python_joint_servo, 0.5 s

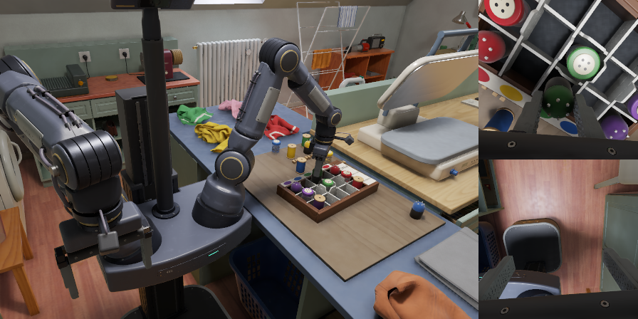R joints 6 1 17 97 -20 86 13, 370 -247 1136, 0 0 -100, 0 -100 0, 110. L joints 44 3 -43 111 0 47 -53, 86 558 945, 0 0 -100, 56 -83 0, 37. Torso joints 515. Base. Camera 813 -304 1598, -71 49 -50, 55 84 4
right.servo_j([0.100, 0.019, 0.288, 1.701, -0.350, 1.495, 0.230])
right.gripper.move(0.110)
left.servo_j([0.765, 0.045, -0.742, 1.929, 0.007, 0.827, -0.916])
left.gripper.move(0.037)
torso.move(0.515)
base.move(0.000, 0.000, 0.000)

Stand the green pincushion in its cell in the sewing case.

left.servo_j([0.799, 0.123, -0.743, 1.958, 0.097, 0.741, -0.995])
left.gripper.move(0.052)
